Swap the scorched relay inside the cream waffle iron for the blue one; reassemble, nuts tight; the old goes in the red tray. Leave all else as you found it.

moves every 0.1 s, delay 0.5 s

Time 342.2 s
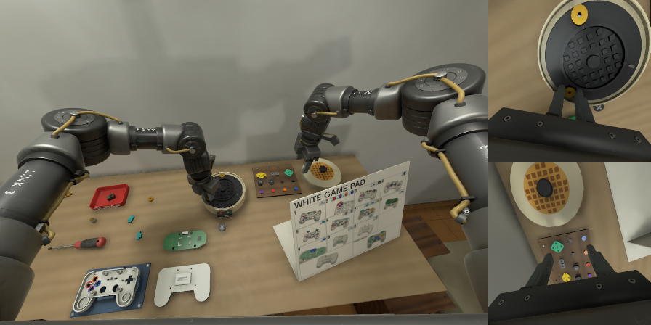C550 R558646370500600500512500401064e584545320 L464660343500600500581500441020e407565319

L498501498500561500500e533487507
L499501498500561500500
L498501498501561500500
Re497511502 L498500498501561500500e528496504
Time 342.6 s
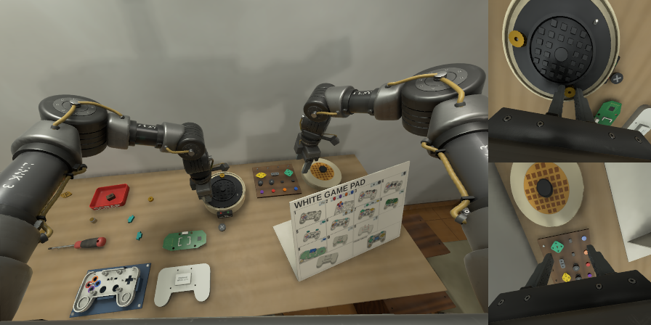C550 R558646370500600500512500401064e584545320 L464660343500600500511500401020e409559320

L498500498500561500500e524501504
L498500498500560500500e524503503
Re497513502 L498500498500560500500e523505503
L498500498501561500500e524503503
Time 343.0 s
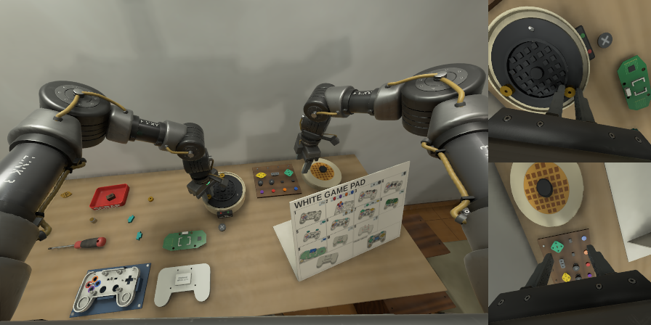C550 R558646370500600500512500401064e584545320 L464660343500600500434500425020e413553321

Re494507502 L498500498501561500500e523504504
L498500498500560500500e522504504
L498500498500560500500e522504504
L498500498500561500500e523505503
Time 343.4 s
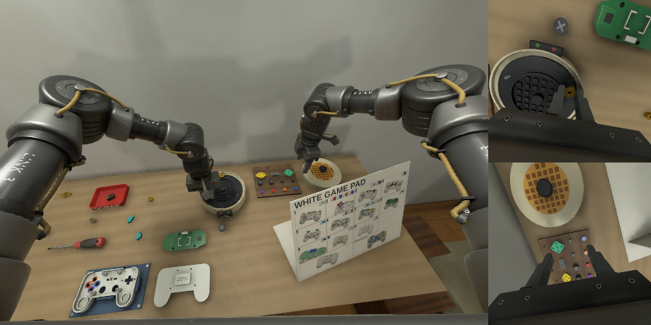C550 R558645370500600500512500401064e584545320 L464659343500600499400500499020e414550321

L498500498500561500500e523502504
L498500498500561500500e523502504
L498500498500560500500e523503504
L498500498500560500500e523502504
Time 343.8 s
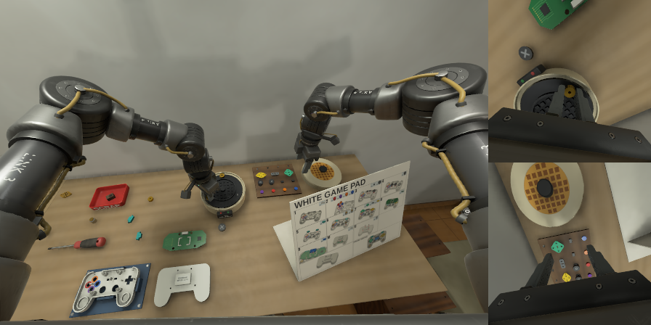C550 R558646370500600500512500401064e584545320 L464660343500600500432500573020e414551321

L498500498500560500500
L498500498500557500510
L498500498500538500508
hold
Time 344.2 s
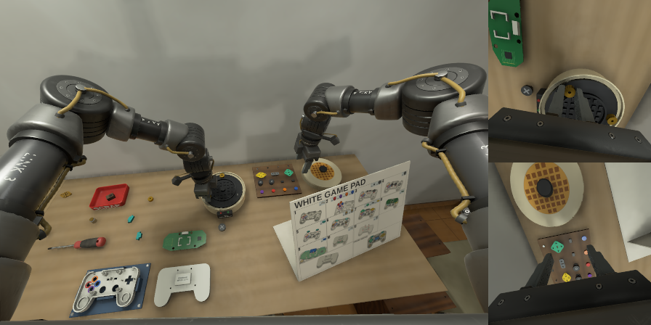C550 R558646370500600500512500401064e584545320 L464660343500600499509500600020e415551321

hold
hold
hold
hold
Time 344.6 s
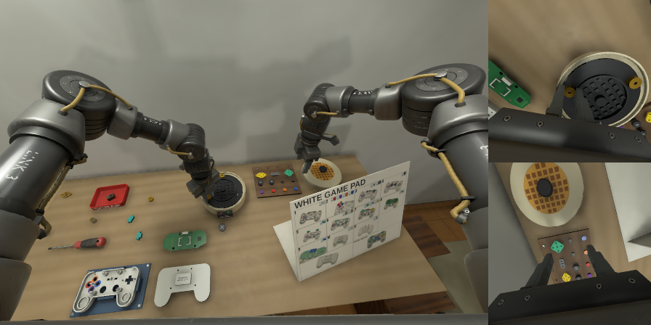C550 R558646370500600500512500401064e584545320 L464660343500600499577500564020e417549321

hold
hold
hold
hold
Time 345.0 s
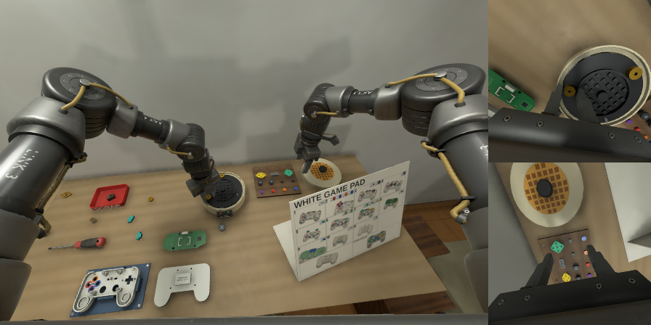C550 R558646370500600500512500401064e584545320 L464660343500600499580500560028e417548322

L497501499500475500500
L497501499500451500500
L497502498500437500500
L497502498500436501500
L498502498500435501500
L498501498500436500500
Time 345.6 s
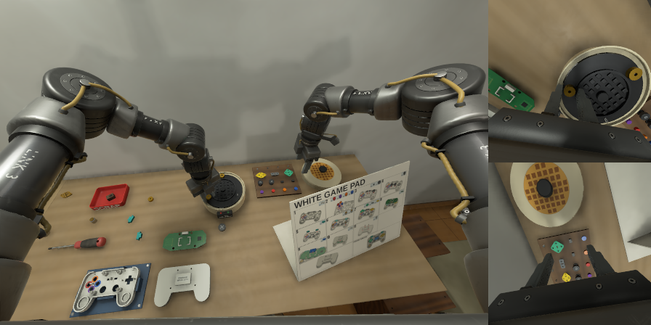C550 R558646370500600500512500401064e584545320 L464660343500600499579500561028e417548322

L499501498501435500500
L498501498500436500500
L498502498500436501500
L498501498500436500500e520514503
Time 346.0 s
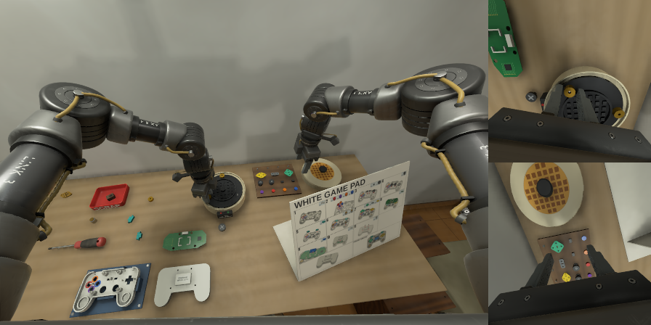C550 R558646370500600500512500401064e584545320 L464660343500600499506501600028e413554321

L498502498500435500500
L498501499500435500500
L498501498500435500500e525508505
L499501498500435500500e524502505
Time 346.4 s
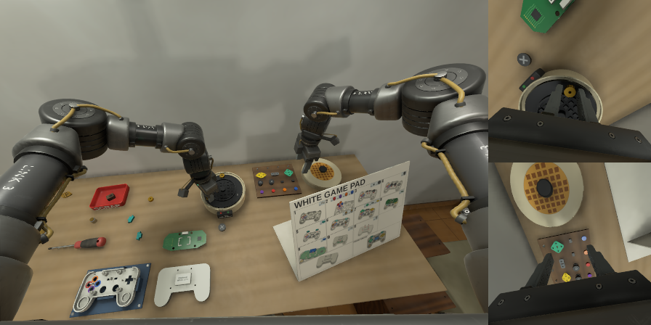C550 R558646370500600500512500401064e584545320 L464660343501600500426501568028e409561320

L498501499500436501500e526496506
L499501498500436500500
L499500499500436500500e526499506
L498502497500435500500
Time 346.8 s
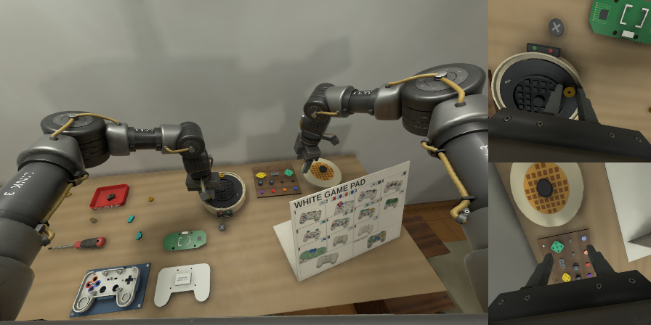C550 R558646370500600500512500401064e584545320 L464660343501600500401501485028e407566319

L498501499500436500500e528497507
L497502498500435500500e525497506
L498500499500436500500e527496507
L498501498500436500500e524502505
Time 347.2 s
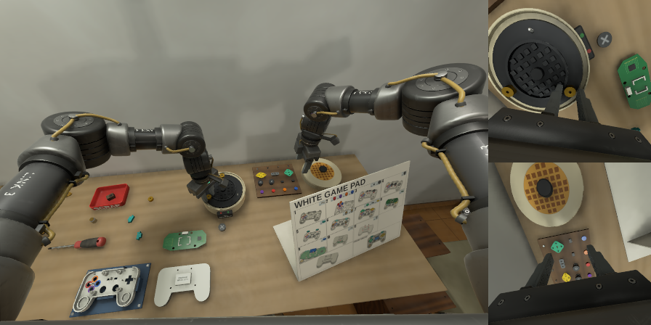C550 R558646370500600500512500401064e584545320 L464660343500600500450501413028e407567319

L499501498500436500500e525502505
L498501498500440500472
L498501498500461500500
hold
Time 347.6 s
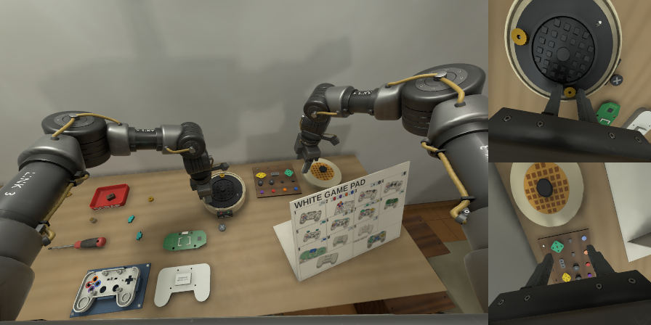C550 R558646370500600500512500401064e584545320 L464660343500600501536501407028e407566319

L498501498500497500500
hold
hold
L498501498500523500500e526492507
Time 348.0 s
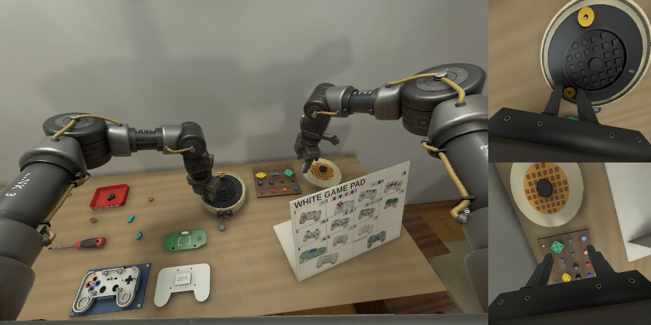C550 R558646370500600500512500401064e584545320 L464660343500600501593500464028e407567319

L498501498500546500500
L498501498500560500500
L498501498500561500500e529485508
L498501498500561501500
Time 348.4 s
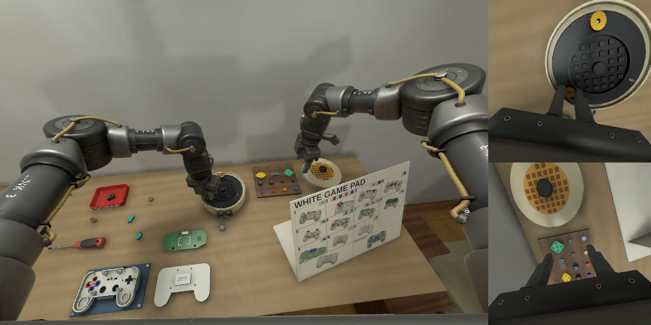C550 R558646370500600500512500401064e584545320 L464660343500600500596500471019e406569318

L498501498500561501500
L498501498500561501500
L498501498500562500500e532485507
L498501498500561500500
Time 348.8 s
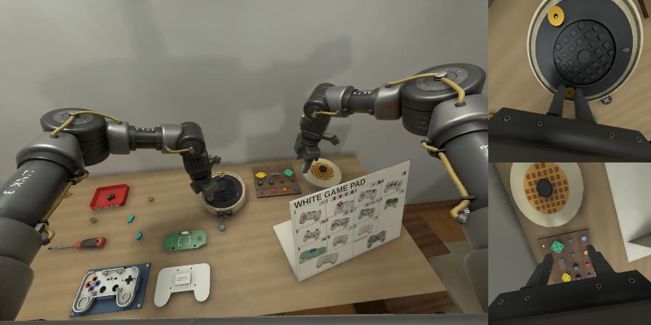C550 R558646370500600500512500401064e584545320 L464660343500600500562500422019e407565319

L498501498500560500500
L498501498500560500500
L498501498500561500500
L498501498500561500500e528495505
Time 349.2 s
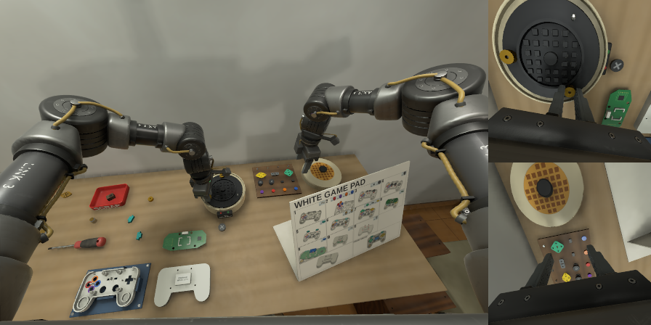C550 R558646370500600500512500401064e584545320 L464660343500600500483500401019e410559320

L498501498500561500500e525501504
L498501498500561500500e523503504
L498501498500561500500e522505504
L498501498500561500500
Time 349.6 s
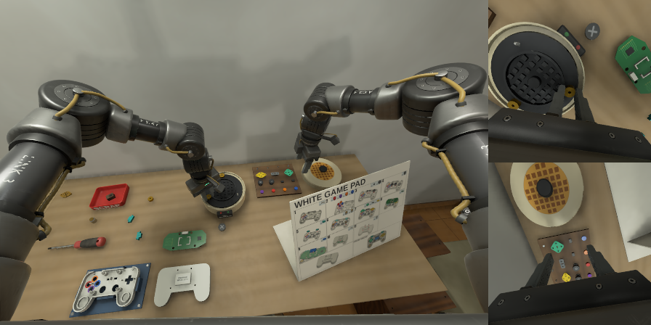C550 R558645370500600500512500401064e584545320 L464660343500600500416500446019e413553321

L498501498500561500500e522504504
L498501498500560500500e521505504
L498501498500560500500e520505504
L498501498500561500500e522504504
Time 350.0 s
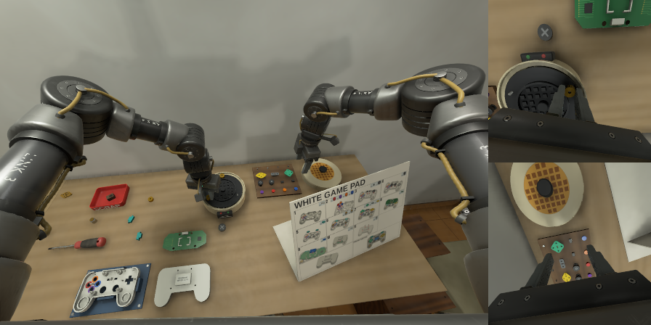C550 R558646370500600500512500401064e584545320 L464660343500600499404500527019e414551321

L498501498500559500500
L498501498500546500500e521504504
R499500496 L499500497500487500500e519508503
R499500496
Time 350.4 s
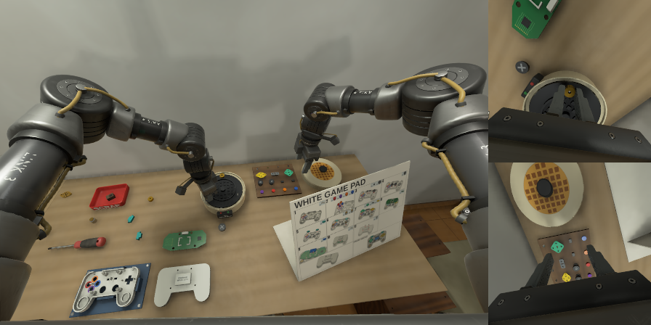C550 R558646370500600500512500401064e584545320 L464660343500600500455500589019e415551321

hold
hold
hold
L498500499500500500511
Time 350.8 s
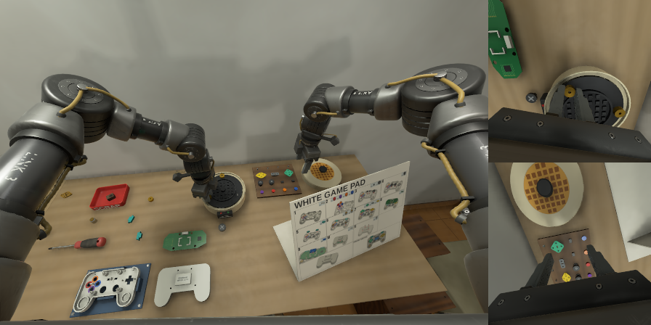C550 R558646370500600500512500401064e584545320 L464660343500600500521500598019e415550321

hold
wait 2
L497501498
hold
hold
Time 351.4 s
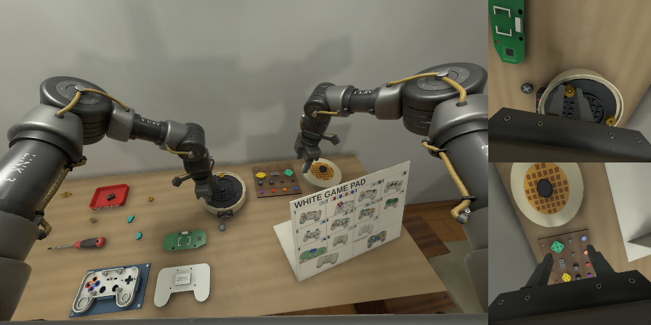C550 R558645370500600500512500401064e584545320 L464660342500600500494500600019e414551321

hold
L498497498
L497491499501498500500
L490487500501491500500
L480487500500482501500e506493501
L467492501500468501500e496499499
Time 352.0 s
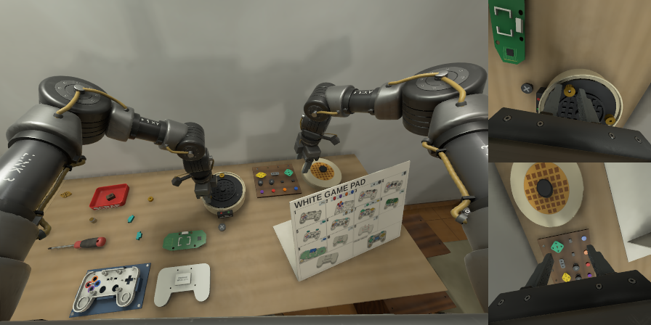C550 R558645370500600500512500401064e584545320 L464659343500600500494500600030e414551321

L457497503500458500500e486505497
L449501504500451500500e479510495
L447502504500448500500e481510494
L447504503500447500500e483509494
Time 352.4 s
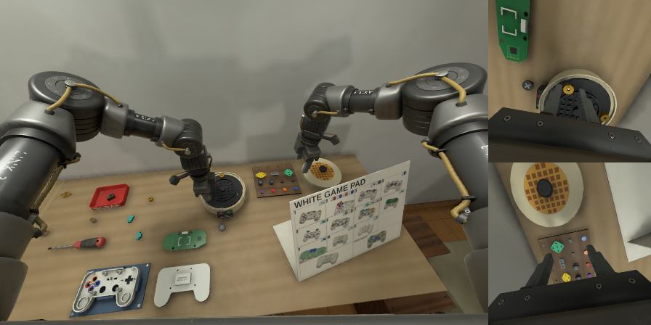C550 R558645370500600500512500401064e584545320 L462655343500600500486500599030e412549321

L448502504500447500500e485507494
L448501504500447501500e487508495
L448502503500447501500
L449502504500448501500
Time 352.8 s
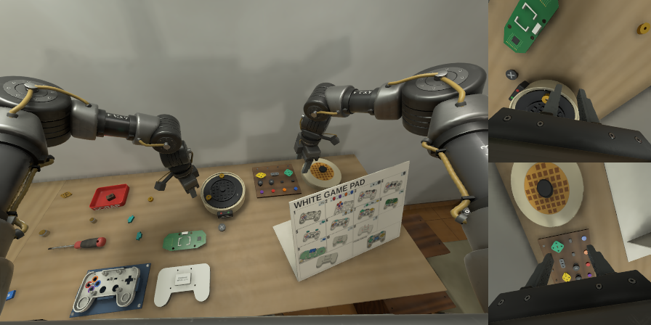C550 R558645370500600500512500401064e584545320 L446654345500600500433500574030e398549317

L449502504500448500500
L451507503500451500500
L456511503500456500500
L467519502500466500500
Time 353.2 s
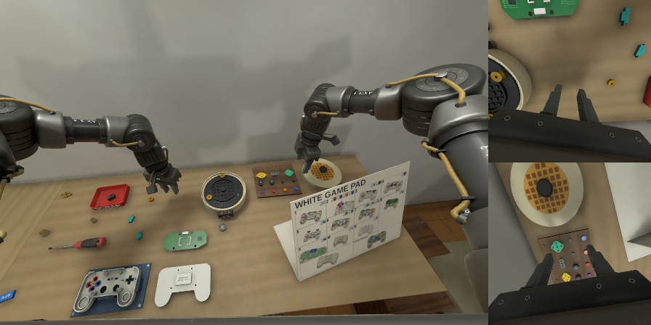C550 R559646370500600500512500401064e585545320 L426655347500600500401500510030e383552310

L476525501500476501500
L487527500501487501500
L494525500501494500500
L498516499
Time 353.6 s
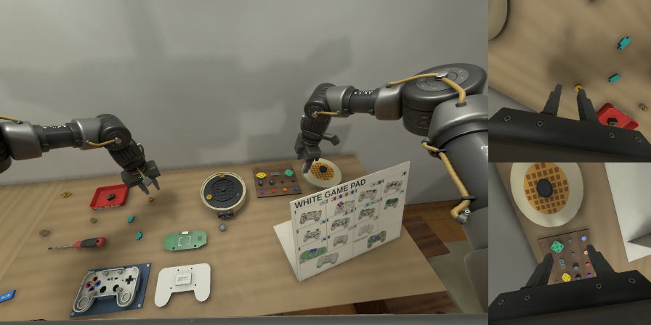C550 R559646370500600500512500401064e585545320 L407656349500600499418499443030e372556302

L499507499500500500500
L499501498
hold
hold
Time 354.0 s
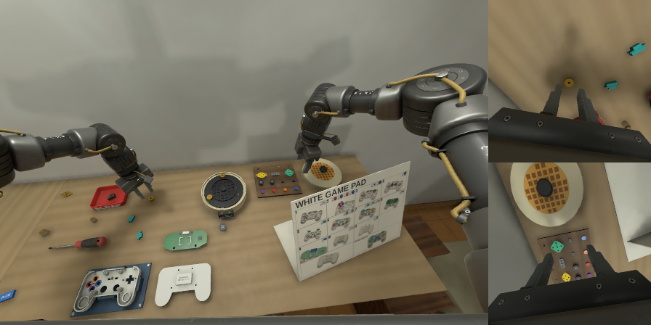C550 R559646370500600500512500401064e586545320 L399665350500600499439499421030e370563300

L499507498
L499513498500501500500
L500517498
L500515499501501500500
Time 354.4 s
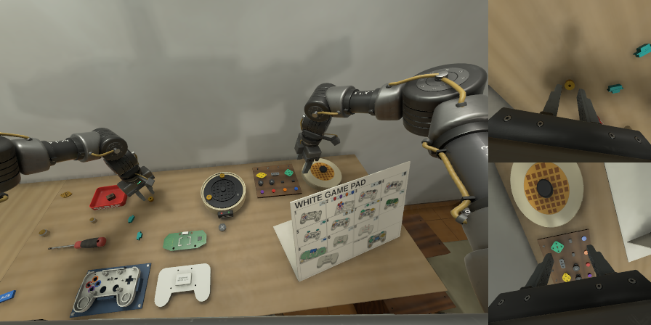C550 R559646370500600500512500401064e585545320 L398668350500600499439499421030e370566300

L500511498e522504516
L498506498501501500470
L499502499500500500500
L499502498500499500500
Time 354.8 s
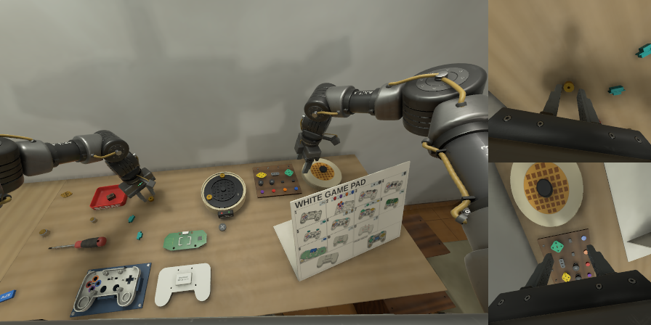C550 R559646370500600500512500401064e585545320 L398670350500600499439499421030e371567301

L499501499
hold
hold
hold
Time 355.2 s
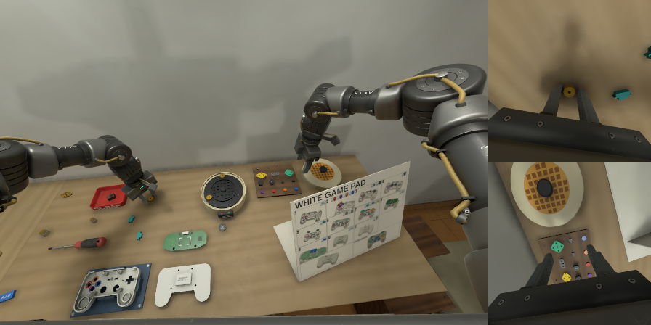C550 R559646370500600500512500401064e585545320 L399674350500600500438500422030e372569301

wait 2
L499497498
L499493498
L499488498
L499484498
L502474498500498500500
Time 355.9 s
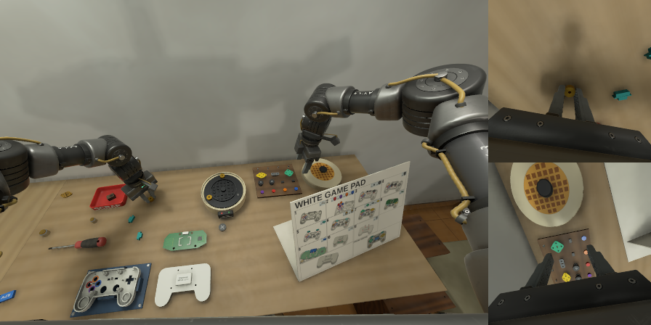C550 R559646370500600500512500401064e585545320 L399674350500600500439500421019e372569301

L507466499500495500500
L521465498500487500500
L536470497499477500500
L553481497499468500500
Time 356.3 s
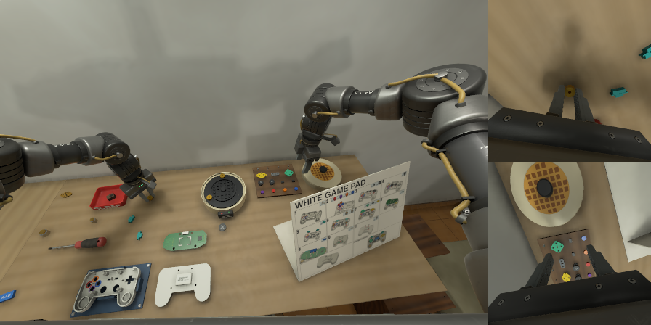C550 R559646370500600500512500401064e585545320 L399670349500600500439500421019e371567301

L563493497499462499500e552505536
L569501496500459499500e560506538
L568502497500458500500e566502537
L568502496500458500500e572502536
